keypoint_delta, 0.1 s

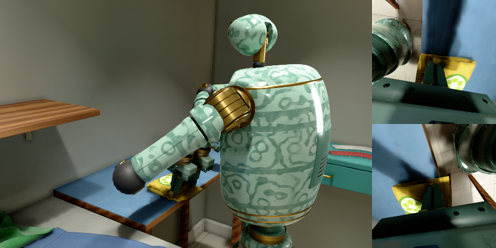R 45 535 1212, -18 98 11, 77 21 -60, 3. L -21 535 1128, -18 98 10, -77 -21 60, 5. Base. Camera 566, 1 25 97, 100 -4 0

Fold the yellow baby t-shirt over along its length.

R501500500488498509512504491 L500500500497500502504502496 B500500500
